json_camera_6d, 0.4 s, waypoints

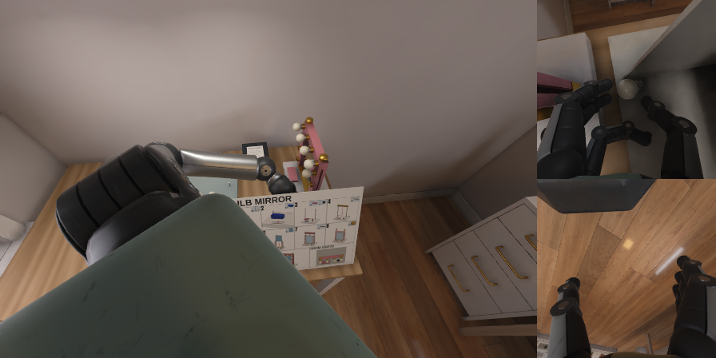R 263 923 700, 8 67 74, 73 -54 42, 126, tips 0 -79 143, 23 77 145, 0 78 144, -23 78 145. L 157 150 806, 51 54 67, -14 82 -56, 42, tips 0 30 145, 23 -28 147, 0 -29 147, -23 23 103. Base. Head 49 53. Camera 1526, 0 -60 -80
{"right": {"position": [0.263, 0.923, 0.700], "rotation": [-0.683, -0.503, 0.530, 0.727, -0.544, 0.420], "gripper": 0.126, "thumb": [0.000, -0.079, 0.143], "index": [0.023, 0.077, 0.145], "middle": [0.000, 0.078, 0.144], "ring": [-0.023, 0.078, 0.145]}, "left": {"position": [0.157, 0.150, 0.806], "rotation": [0.847, -0.195, -0.495, -0.138, 0.818, -0.558], "gripper": 0.042, "thumb": [0.000, 0.030, 0.145], "index": [0.023, -0.028, 0.147], "middle": [0.000, -0.029, 0.147], "ring": [-0.023, 0.023, 0.103]}, "base": [0.000, 0.000, 0.000], "head": [0.849, 0.921]}

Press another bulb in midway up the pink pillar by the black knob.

{"right": {"position": [0.263, 0.922, 0.700], "rotation": [-0.683, -0.503, 0.530, 0.727, -0.544, 0.420], "gripper": 0.126, "thumb": [0.000, -0.080, 0.143], "index": [0.023, 0.077, 0.145], "middle": [0.000, 0.078, 0.144], "ring": [-0.023, 0.078, 0.145]}, "left": {"position": [0.164, 0.156, 0.810], "rotation": [0.847, -0.195, -0.495, -0.138, 0.819, -0.558], "gripper": 0.041, "thumb": [0.000, 0.031, 0.145], "index": [0.023, -0.029, 0.147], "middle": [0.000, -0.029, 0.147], "ring": [-0.023, 0.022, 0.100]}, "base": [0.000, 0.000, 0.000], "head": [0.847, 0.921]}
